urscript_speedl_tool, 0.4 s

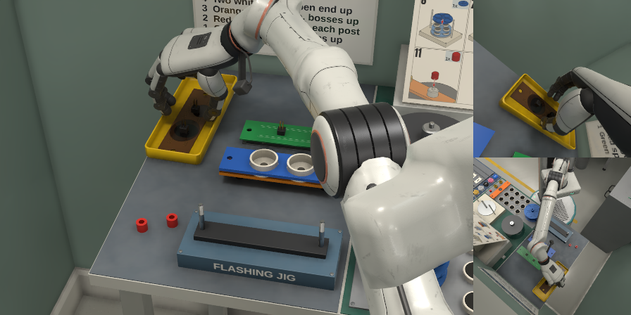R -114 854 1189, -8 96 26, -95 -15 26, 58, tips 21 26 176, 34 105 178, 9 105 178, -14 59 80, -31 59 72. Base. Camera 892, -2 63 77, 100 3 0

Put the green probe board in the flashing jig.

speedl(in_tool([-0.002, 0.001, -0.009, 0.00, 0.00, 0.00]), a=5)
rq_move(135)
set_thumb([0.000, -0.002, 0.000])
set_index([0.000, 0.009, 0.000])
set_middle([0.000, 0.009, 0.000])
set_ring([0.001, -0.005, 0.029])
set_little([0.001, -0.010, 0.025])
set_base([0.000, 0.000, 0.000])
